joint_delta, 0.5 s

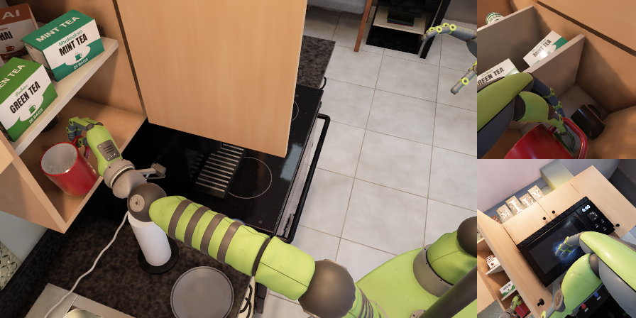R joints -53 -36 -9 114 2 14 45, 338 -110 740, 20 98 -7, 89 -15 43, 118, tips 15 -28 141, 23 110 144, 6 110 144. L joints 44 0 15 81 -69 -19 38, 647 660 635, 81 40 -42, -49 8 -87, 6, tips 16 -29 147, 23 -52 143, 6 -49 144. Torso joints 595. Camera -51 650 1308, 54 -31 -78, -51 -86 -1

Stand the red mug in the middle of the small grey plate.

R496524496504505487502488t500509502i500490500m500490500 L505474493524464473515494t500474497i497515493m500506496
